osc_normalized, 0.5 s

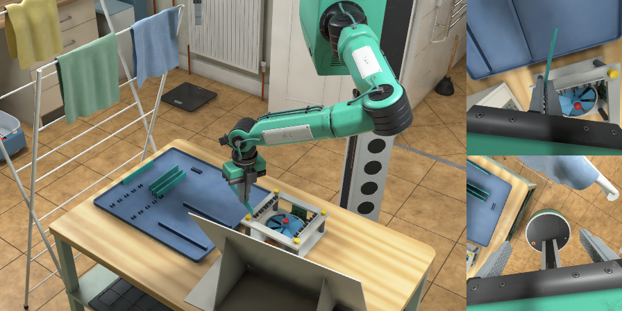R 500 -38 1297, 0 0 -100, 0 -100 0, 110. L 389 517 980, 0 0 -100, -92 -39 -1, 3. Base. Camera 503 1781 2018, -5 -82 -58, -100 6 1

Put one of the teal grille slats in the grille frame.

[0.000, 0.000, 0.000, 0.000, 0.000, 0.000, -1.00, -0.522, 0.414, 0.010, -0.002, 0.011, 0.661, 1.00, 0.000, 0.000, 0.000]
